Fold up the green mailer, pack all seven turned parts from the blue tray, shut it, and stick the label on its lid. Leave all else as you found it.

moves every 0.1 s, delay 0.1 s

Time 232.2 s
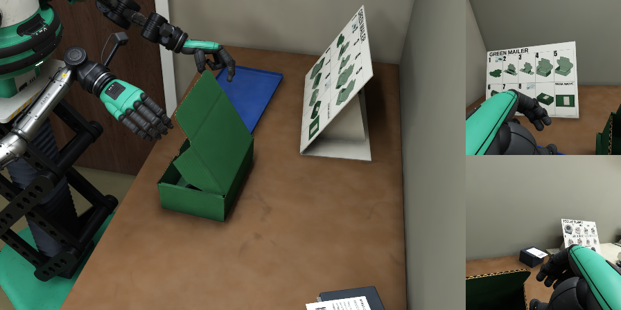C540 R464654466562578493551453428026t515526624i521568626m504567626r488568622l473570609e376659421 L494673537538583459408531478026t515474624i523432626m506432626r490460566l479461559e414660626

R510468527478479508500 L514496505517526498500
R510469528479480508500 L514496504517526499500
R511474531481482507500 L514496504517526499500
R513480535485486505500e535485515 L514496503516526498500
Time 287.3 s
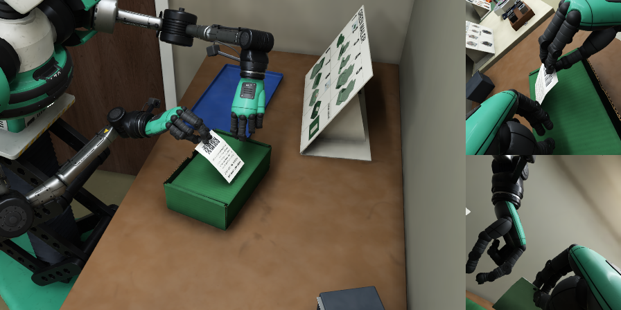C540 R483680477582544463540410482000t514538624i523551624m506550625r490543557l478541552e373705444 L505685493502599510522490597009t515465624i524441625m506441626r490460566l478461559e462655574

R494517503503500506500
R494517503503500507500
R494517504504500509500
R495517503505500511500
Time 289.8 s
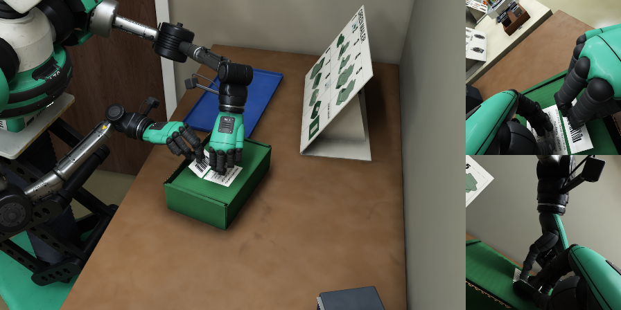C540 R479695480564568465559426467000t514536624i523551624m506551625r490543557l478541552e371708452 L493696475502600509522491597009t515466624i523443625m506442624r490460566l478461559e460662565

R501500502500505501500t500497500i500503500m500503500 Li501493503m500495503
R501500501t500494500i500507501m500507500r500499501l500500501 Lm500495503
Rt501494500i500507501m500509500r500498504 Li501492502
Rt502494500i500506501r500500504l501498505 Li502491502m501494503
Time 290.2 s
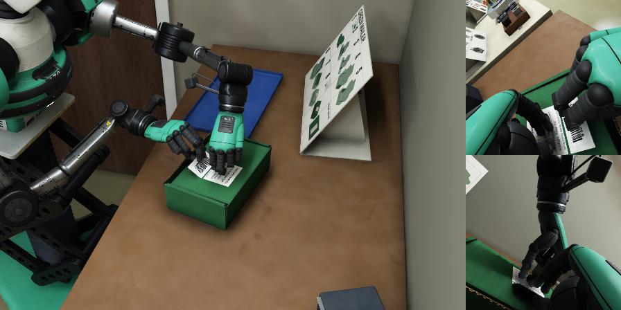C540 R479695480562568462558427465012t514531624i523558625m506558625r490542559l478541553e373708455 L493696475502600509522491597009t515466624i523443625m506441625r490460566l478461559e460662565

R500499501t502496500m500504500r500499503
R497499503t502497500i501502500r500500502l500500503 Li502491502
R493499505r500500502l500500503 Li502490502
R490499507r500500502l500500502 L501510502502500500500
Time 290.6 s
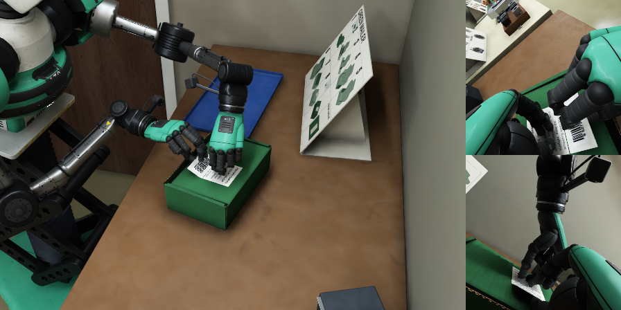C540 R478694481562568462558427465019t516527624i524561625m506561625r490541562l478540557e372708455 L493696475503600509523491597009t515466624i524442625m507441625r490460566l478461559e460662565

R490500506t500501500r500500502 Li502490503
R491501504t499504500r500500502l500500501
R491501504t499505500
R492500504r500499501 Li502490502m500494503
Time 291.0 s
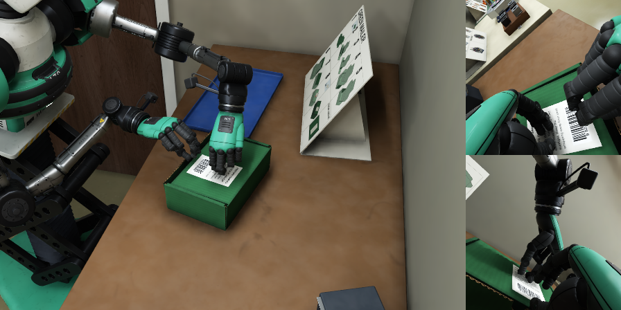C540 R474694483562568462558427465017t515530624i524562625m506562625r490541565l478539559e369709456 L493696475503600509522491597010t515466624i524442625m507441625r490460566l478461559e460661565

R492500505r500499501
R492500505
R492501504
R495500502 Li501490503
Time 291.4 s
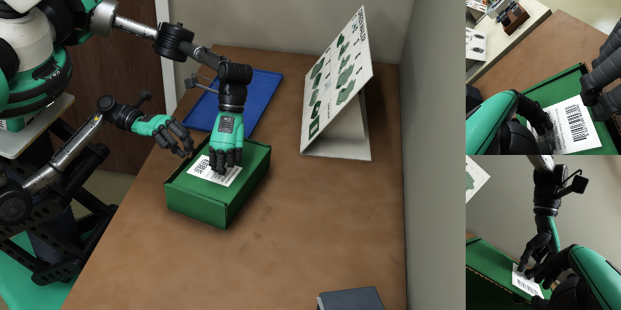C540 R470694485562568462558427465015t515531624i524562625m506562625r490540566l478539559e367709456 L493696475503600509523491597010t515466624i524441625m506441625r490460566l478461559e460662565

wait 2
Lm500494503
Li502489502
hold
R503501499 L501511501
R504502499
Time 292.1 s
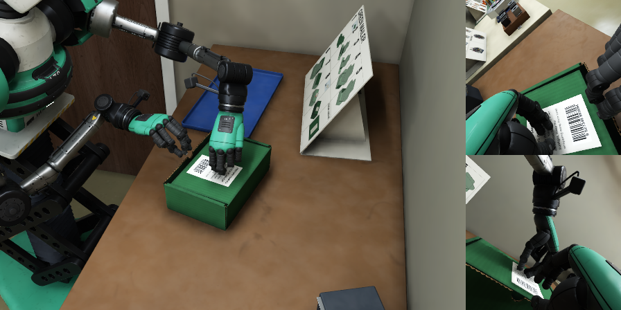C540 R469694486562568462558427465015t515531624i524562625m506562625r490540566l478539559e367709456 L493696475503600509523491597010t515466624i523441625m506440625r490460566l478461559e460662565

Li502490503
hold
hold
Lm501495503
R499497492502500502500e500500495 L502508501
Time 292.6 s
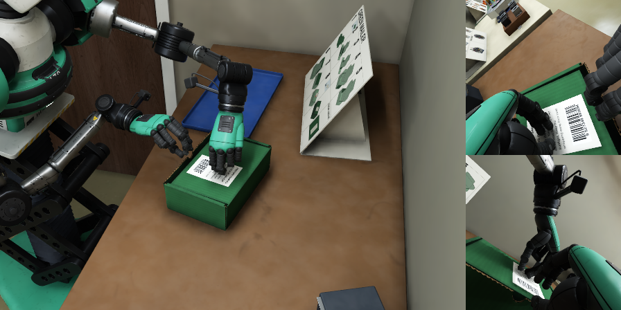C540 R470694486562568462558427465015t515531624i524562625m506562625r490540566l478539559e367709457 L493696475503600509522491597010t515466624i523441626m506440626r490460566l478461559e460662565

R493488474506500509500e500498486 L504501499e502494497
R489481457509499516500e500497479 L507497497i502490502
R490479449509496519500e502495478 L511500494
R494482447509492521500e506494479 L510505494i501498500
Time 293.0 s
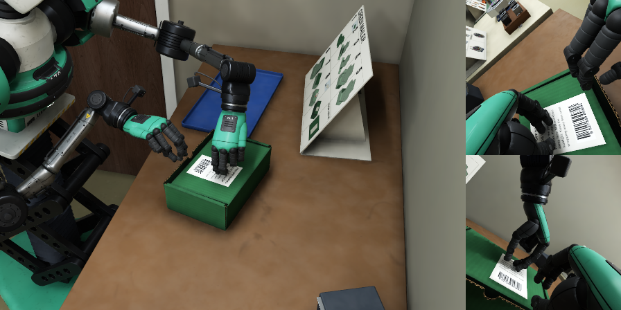C540 R466689471549582471571443459015t515531624i524562625m506562625r490540566l478539559e367708449 L495695474502599510523490597016t515466624i525432628m507437628r490460566l478461559e460659563

R499485445508488522500e512492478 L506510497i499505499m500499500
R503488445508486523500e520488476 L503512500i499506499m499500500
R506490444508485523500e527483469 Li498506498
R507490443509484523500e532478468 L503510503i498506498m500499500
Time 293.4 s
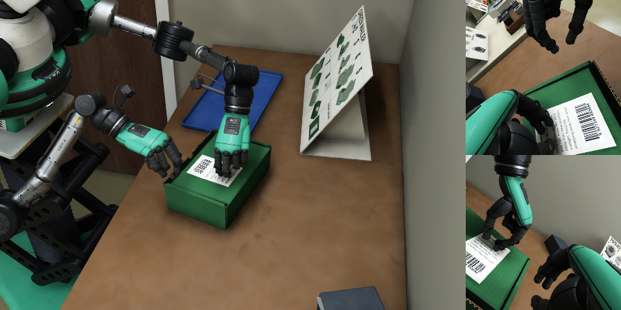C540 R465684449525596488591473469015t515531624i524562625m506562625r490540566l478539559e375703439 L496696473503600509523491597013t515466624i525436627m506439627r490460566l478461559e460659561

R507490443509484523500 L504507503i498506498m500499500
R506490453507487520500 L501502505i499505499m500499500
R504494474504492511500 L492497508
L482495512i500500501
